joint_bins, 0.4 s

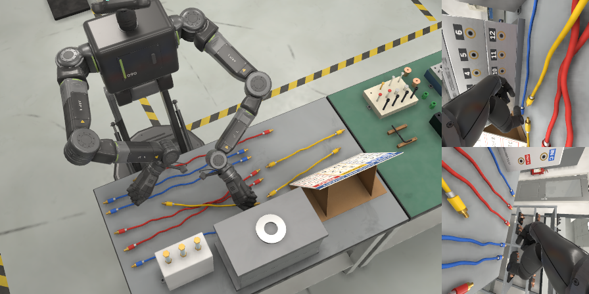R joints 91 14 -121 98 65 -112 101, 409 -191 86, -34 -62 -71, 87 -49 0, 12, tips 17 28 107, 17 66 107, 6 43 74, -10 40 66, -22 39 60. L joints 73 28 -101 83 17 -74 45, 599 208 46, 24 67 -71, -94 33 0, 12, tips 17 -28 106, 17 -66 107, 6 -43 74, -10 -40 66, -21 -39 60. Torso joints 341. Base. Camera 1213 -183 1745, -45 19 -87, 41 91 -1

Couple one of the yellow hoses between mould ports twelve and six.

128 128 128 128 128 127 128 32 128 128 128 128 128 128 128 128 128 128 128 128 128 128 128 119 125 127 118 120 135 133 32 128 128 128 128 128 128 128 128 128 128 128 128 128 128 128 128 128 128 128
